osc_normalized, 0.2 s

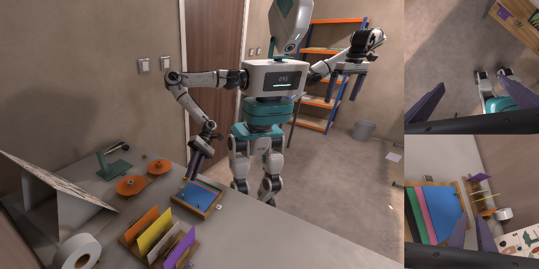R 421 -523 101, 75 -47 -47, 6 -67 74, 20. L 304 216 350, 0 0 -100, 0 -100 0, 128. Base. Camera 1025 -593 623, -87 17 -47, 19 98 0

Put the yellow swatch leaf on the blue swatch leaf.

[0.144, -0.098, 0.053, 0.250, 0.004, -0.253, 0.68, 0.000, 0.000, 0.000, 0.000, 0.000, 0.000, -1.00, 0.000, 0.000, 0.000]
